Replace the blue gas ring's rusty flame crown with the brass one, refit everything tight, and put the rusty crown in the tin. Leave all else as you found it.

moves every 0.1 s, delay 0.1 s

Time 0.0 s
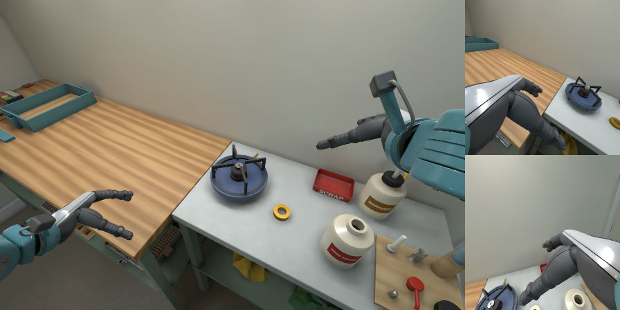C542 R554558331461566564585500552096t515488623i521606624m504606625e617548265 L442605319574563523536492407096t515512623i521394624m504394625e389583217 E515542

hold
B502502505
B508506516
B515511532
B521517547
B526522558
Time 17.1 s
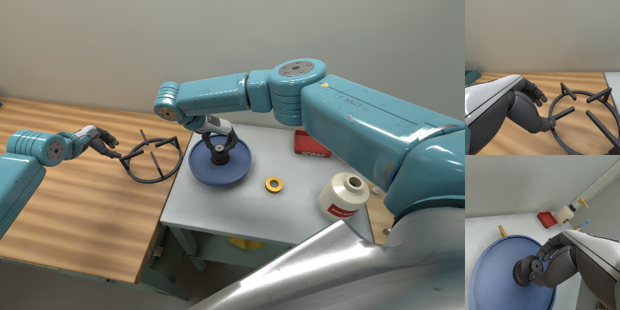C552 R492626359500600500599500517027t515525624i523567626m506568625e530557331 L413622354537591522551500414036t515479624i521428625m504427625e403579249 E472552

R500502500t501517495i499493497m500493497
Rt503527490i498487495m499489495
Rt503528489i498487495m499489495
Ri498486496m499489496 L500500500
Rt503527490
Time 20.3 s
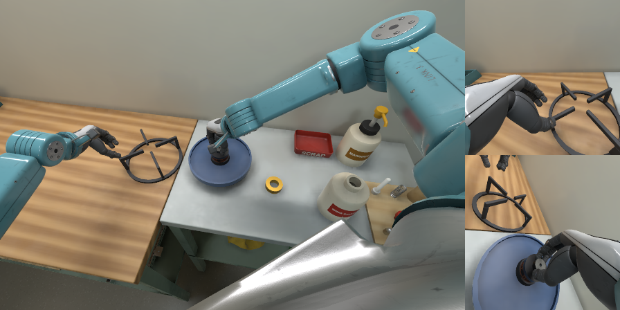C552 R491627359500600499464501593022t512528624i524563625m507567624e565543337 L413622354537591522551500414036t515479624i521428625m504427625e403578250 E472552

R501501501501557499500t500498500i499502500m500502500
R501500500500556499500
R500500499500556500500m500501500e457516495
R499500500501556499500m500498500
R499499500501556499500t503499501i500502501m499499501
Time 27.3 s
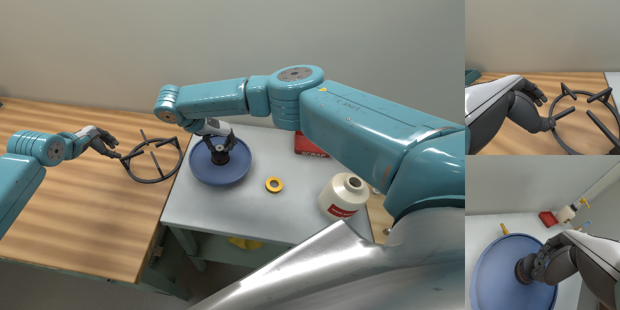C552 R491627359500600500599500517021t515530623i524566625m506565624e530558330 L413623354537591521551500414036t515479624i521428625m504427625e403579249 E472552

hold
Ri499495499
R501500500500496500500t502511497m500497499
R501500501500477500500t502507499i500496500m500499500
R501500501500456500500t502508498e527488512
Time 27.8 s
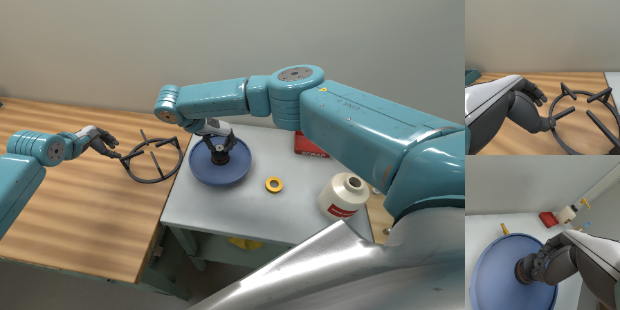C552 R491627359500600499595500530021t515530624i524566625m506565624e532557331 L413623354537591521551500414036t515479624i521428625m504427625e403579249 E472552

R501500501500446500500t502509498i499495499m500498500
R501500501500443500500t502511497m500497499
R500500501500443501500t501512497i499495498e541483509
R500500501500443501500
R500500501500443500500e543482504
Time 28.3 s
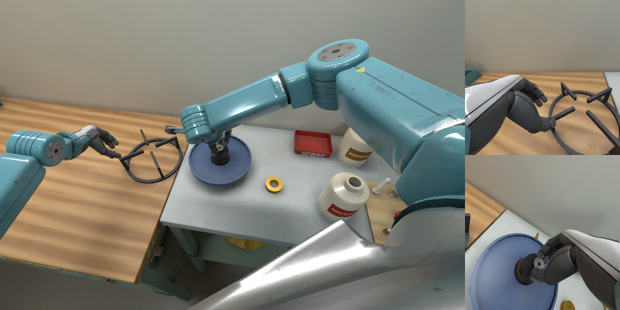C552 R491627359500600500524500597020t515530624i524565625m506564624e552549337 L413622354537591522551500414036t515479624i521428625m504427625e403579250 E472552

R500500501499443500500t501509498i499496499
R499500501499443500500t500503500i500499500m500499500e540483498
R499500500500450501500t500499500i500501500m500501500
R499500500500489501500t500499500i500501500m500502500
R499501500500531500500t500498500i500502500m500502500e482509502
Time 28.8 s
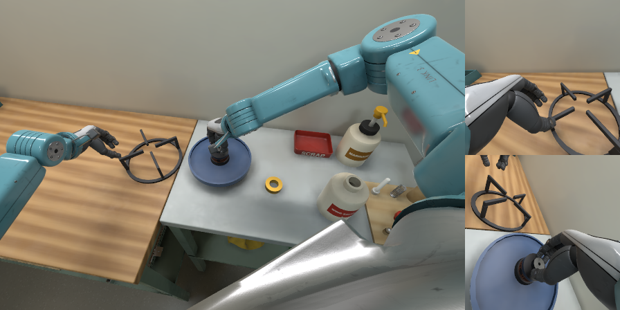C552 R491627359501600500449501586023t515528624i524567625m506565624e568543336 L413622354536591522551500414036t515479624i521428625m504427625e403579249 E472552

R499501500500552500500m500502500
R499499500501557500500e458515501
R500499500501557500500
R500500500501557499500i500499500e455515495
R500500500500557499500t500499500i499500500
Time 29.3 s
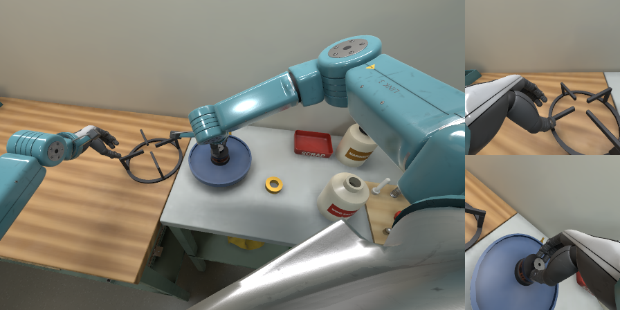C552 R491627359500600499545500589026t515526624i524568625m506567624e547551336 L413623354536591521551500414036t515479624i521428625m504427625e403579250 E472552

R500499500500557500500t500501500i500498500m500499501
R500500500501557500500t500503499i500500501m500501500e462515488
R500500499500548499500t500507499i500498500m500499500
R500500499500509499500t501512498i500496499m500496499
R500500501500468500500t501513497i499495498m500495499
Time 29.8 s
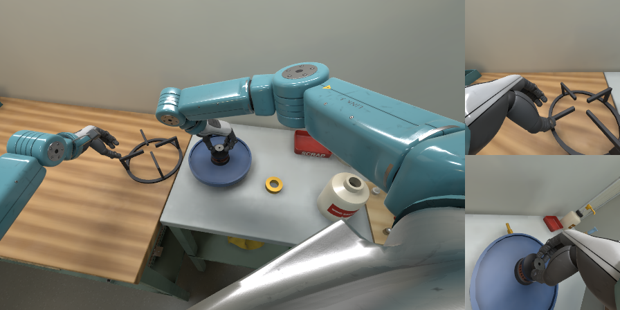C552 R491627359500600499595500532022t515530624i524566625m506566625e533557331 L413623354537591521551500414036t515479624i521428625m504427625e403579249 E472552

R501499501500447500500e533485513
R501499501500443500500t501512497i499494499m500496499
R501500502500443500500e541481510
R501500502500443501500
R501500501500442501500e545483503
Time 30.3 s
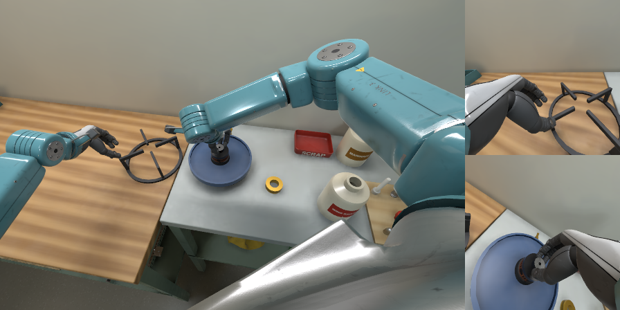C552 R491627359500600499524500597020t515530624i523565625m506564624e552549337 L413622354537591522551500414036t515479624i521428625m504427625e403578250 E472552

R500500501500442500500t501510497i500496499m500498499
R500500501500443500500t500503500i500499500m500499500e540483498
R500499501500450501500t500499500i500501500m500501500
R500500500500489501500t500499500i500502500m500502500
R499500500500531500500t500498500i500502500m500503500e482509502
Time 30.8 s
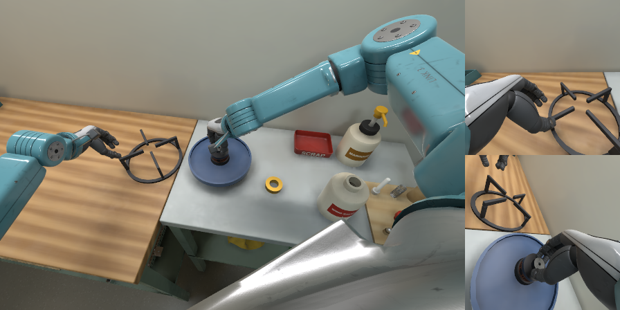C552 R492627359501600500446500584022t515528625i523566626m506565625e568542336 L413622354537591521551500414036t515479624i521428625m504427625e403579249 E472552

R498500500500551500500t500498500i500503500m500503500
R499499500501556500500i500501500m500501500e458514501
R501500500501557500500
R500500500500557499500t500499500m500501500e455516495
R500500500500557499500
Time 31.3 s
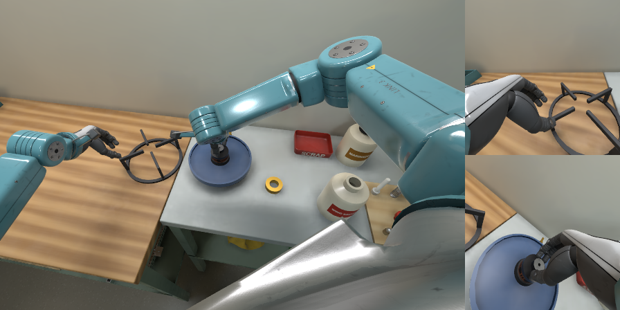C552 R491627359500600499546501589028t515525625i523568625m506567625e548551336 L413623354537591521551500414036t515479624i521428625m504427625e403579250 E472552

R499500500501556499500t501502500i500497500m500499501
R500500499500556499500t501503500i500499500m500500501e462514488
R500500499500548500500t501508498i500497499m500498499
R500500500501509500500t500501500i500497500m500497500
R501500501501468500500t500505499i500498500m500498500
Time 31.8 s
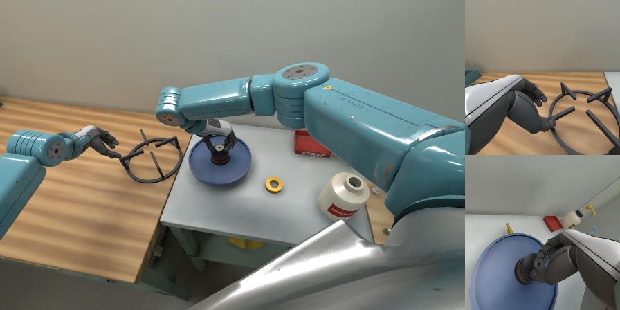C552 R491627359500600500595500532023t515528624i524566625m506566625e533558331 L413623354537591521551500414036t515479624i521428625m504427625e403579249 E472552

R501499501500448500500t501508498i500496499m500497499e533485512
R501500500500444500500t501514496i499495498m500495498
R500500500500443500500e540481510
R501500500500443500500i499495499
R501500501499443500500
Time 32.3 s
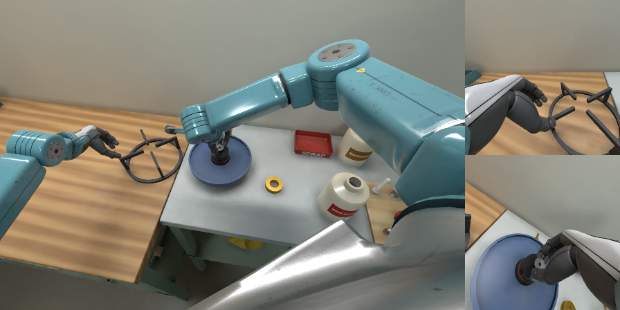C552 R491627359500600500523500597020t516530624i523565625m506565625e553549337 L413622354537591521551500414036t515479624i521428625m504427625e403579249 E472552

R500500501499443500500t500509498i500496499m500497499e544483500
R500500501500443500500t500503500i500498500m500499500
R500499500500451501500t500499500i500501500m500501500
R500500500500490501500t500499500i500502500m500502500e509497499
R500500501500532500500t500498500i500502500m500502500
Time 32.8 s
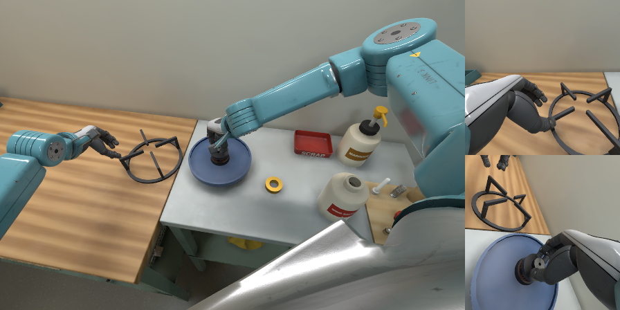C552 R491627359500600500449500586023t516528624i524567625m506566625e568543336 L413623354537591521551500414036t515479624i521428625m504427625e403579249 E472552

R499500501500552500500e464513503
R499500501500556500500
R500500501501557500500i500499500
R500500500501558499500e455516495
R500500499500557499500
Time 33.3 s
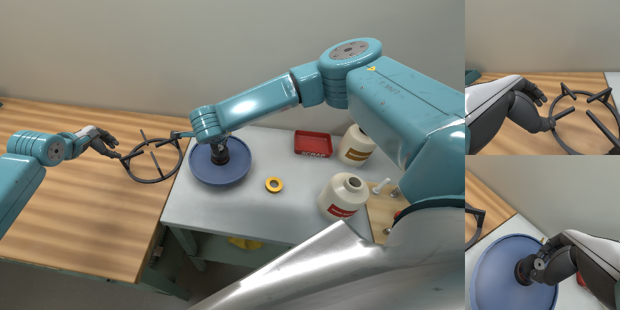C552 R491627359500600500545500589026t516526625i524567625m506567625e548552336 L413623354536591521551500414036t515479624i521428625m504427625e403579249 E472552

R499499500500557500500t499501500i500498500m501498501
R500500500500557500500t499503499i500499500m501500500e462514488
R500500499500549499500t500507498i500497499m500498499
R500500499501509499500t501512497i499495499m500496498
R500500500501467500500t501514497i499494499m499495499
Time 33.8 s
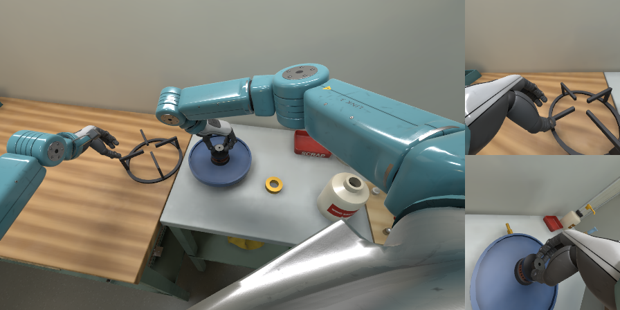C552 R491627359500600500595500532021t515529624i524565625m506565624e533558331 L413623354537591521551500414036t515479624i521428625m504427625e403579249 E472552

R501499501500447500500t501512498m500496499e534485513
R501500501500444500500t501511497i499493498m500496499
R501500501500444500500e540481510
R500500501499443500500
R500500501499443500500t501512497m500497499
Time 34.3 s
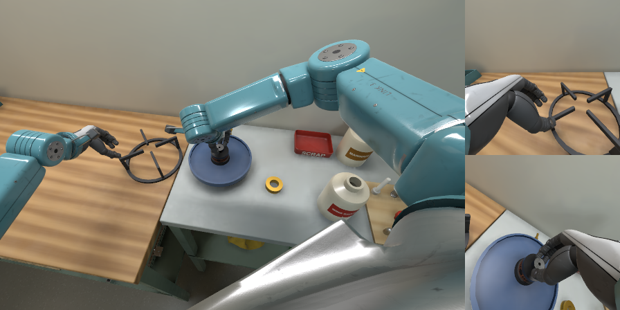C552 R491626359501600500524500597020t515529624i523564625m506564624e552549337 L413622354537591522551500414036t515479624i521428625m504427625e403578249 E472552

R500500501500443500500t501509498i500496499m500498499e545484500
R500500500500443501500t500503500i500499500m500499500
R500500500500450501500t500499500i500501500m500501500e530484497
R500500500500489501500t500499500i500501500m500501500
R499500500500532500500t500498500i500502500m500502500
